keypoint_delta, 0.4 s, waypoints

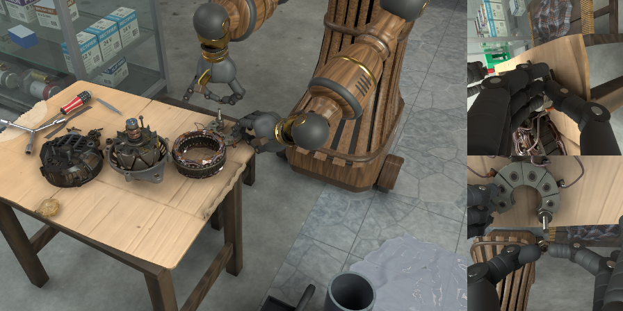R -45 666 920, 4 99 16, -93 -2 36, 6, tips 0 -14 129, 23 87 141, 0 11 131, -23 87 140. L 15 716 856, -55 54 64, 34 84 -42, 0, tips 0 7 144, 23 -5 146, 0 -7 147, -23 -7 147. Camera 1242, -1 68 74, 100 2 0

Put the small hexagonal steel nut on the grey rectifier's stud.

R500501499491501501503501495t500502499i500503498m500497498r500503498 L500501501500501500500501500t500499500i500500500m500504499r500502499
